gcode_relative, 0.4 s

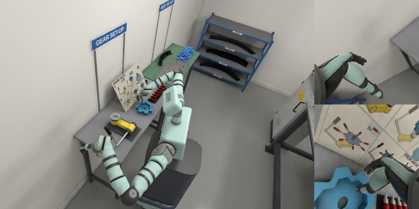R 394 -404 51, -17 11 -98, 81 -55 -20, 45, tips 13 10 105, 18 68 105, 3 68 105. L 478 332 245, 0 0 -100, -100 0 0, 81, tips 13 10 103, 18 -89 104, 3 -89 105. Base. Camera 98 860 1301, 8 -72 -69, -96 -25 15

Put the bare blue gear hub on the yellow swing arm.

T1 G91 G1 X0.7 Y0.1 Z-18.9 A0.0 B0.0 C0.0 S45.5
